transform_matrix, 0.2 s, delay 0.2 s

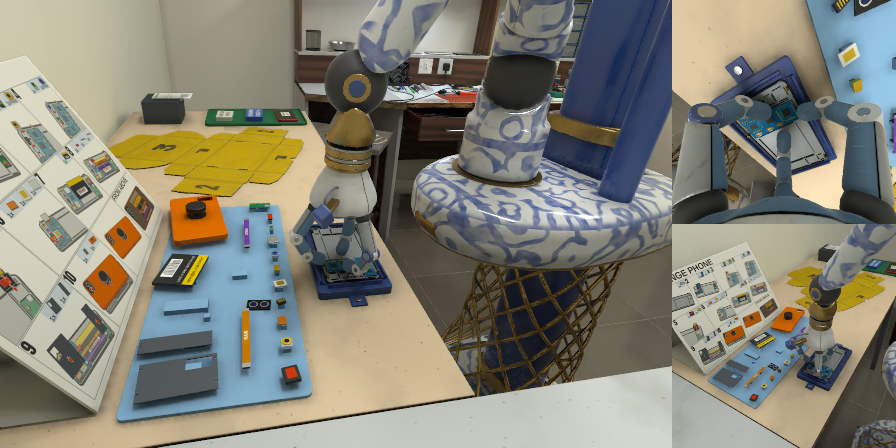R 414 96 25, 5 -1 -100, 36 -93 2, 33, tips 0 -24 133, 21 12 132, -21 12 133. Base. Camera 616 563 360, -35 -81 -47, -93 37 5
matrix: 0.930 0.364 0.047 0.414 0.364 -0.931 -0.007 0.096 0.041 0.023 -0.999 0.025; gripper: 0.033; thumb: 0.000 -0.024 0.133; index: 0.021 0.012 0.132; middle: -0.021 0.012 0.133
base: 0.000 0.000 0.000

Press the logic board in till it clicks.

matrix: 0.931 0.364 0.031 0.407 0.365 -0.931 -0.005 0.098 0.027 0.016 -0.999 0.025; gripper: 0.018; thumb: 0.000 -0.018 0.132; index: 0.014 0.008 0.132; middle: -0.014 0.008 0.132
